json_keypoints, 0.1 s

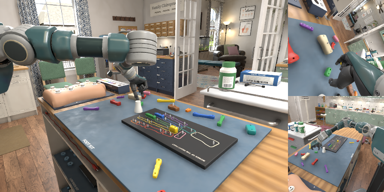R 463 -483 64, -11 -24 -96, 92 -39 0, 33, tips 15 14 125, 15 80 125, 7 44 74, -10 40 66, -21 39 60. Base. Camera -478 -523 362, 95 2 -30, 1 -100 -4
{"arm": {"points": [475.4, -454.2, 179.6, 438.2, -472.8, 64.0, 487.1, -493.5, 63.8], "thumb": [15.0, 13.7, 124.6], "index": [14.7, 79.5, 125.5], "middle": [6.5, 44.0, 73.8], "ring": [-9.8, 40.1, 66.2], "little": [-21.4, 38.6, 59.6]}, "base": [0.0, 0.0, 0.000]}

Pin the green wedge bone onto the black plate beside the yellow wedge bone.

{"arm": {"points": [475.2, -455.0, 163.5, 441.3, -475.0, 47.8, 483.3, -492.8, 47.6], "thumb": [15.0, 18.6, 124.6], "index": [14.8, 74.6, 125.5], "middle": [6.6, 44.0, 74.0], "ring": [-9.9, 40.2, 65.7], "little": [-21.2, 38.6, 59.7]}}
